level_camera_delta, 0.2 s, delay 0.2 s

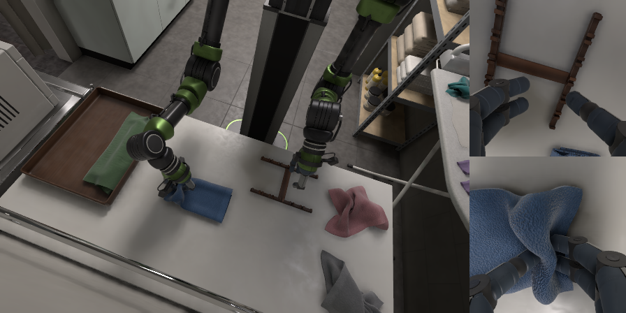R -119 749 290, -2 100 1, -95 -2 32, 8, tips 0 -15 145, 12 10 147, -12 10 146. L 262 665 303, 0 100 -4, -12 -4 -99, 36, tips 0 27 145, 12 -26 146, -12 -26 146. Base. Camera 1628, 8 87 48, 100 -9 0

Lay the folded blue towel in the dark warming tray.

R505474497500502499492t500517493i500486494m500486494 L500500500500500500501t500500501i500500500m500500500 B500500500
